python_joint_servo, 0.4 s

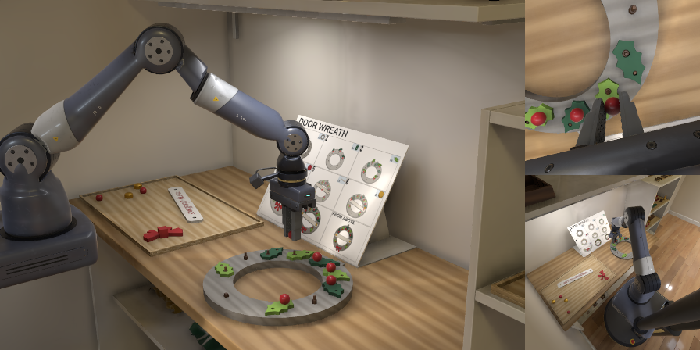R joints 30 59 63 0 58 -32, 553 -279 879, 0 1 -100, -4 100 1, 19. Torso joints 538. Base. Camera -245 -1414 1460, 51 80 -30, 84 -54 -3
arm.servo_j([0.518, 1.031, 1.096, 0.005, 1.019, -0.559])
arm.gripper.move(0.019)
torso.move(0.538)
base.move(0.000, 0.000, 0.000)

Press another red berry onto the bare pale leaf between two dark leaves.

arm.servo_j([0.529, 1.058, 1.083, -0.002, 1.000, -0.566])
arm.gripper.move(0.010)
